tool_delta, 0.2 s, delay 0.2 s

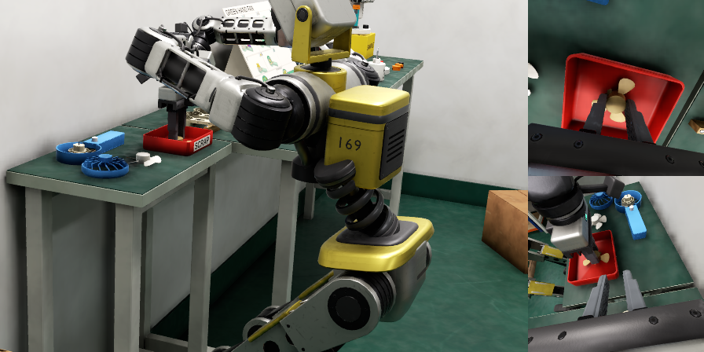R -189 391 2005, -26 64 -72, -94 -1 33, 23. L -175 472 1874, 1 100 0, 33 0 94, 28. Base. Camera 1300, 2 29 96, 100 -6 0

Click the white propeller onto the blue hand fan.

R500500500500500500537 L500500503500500500518
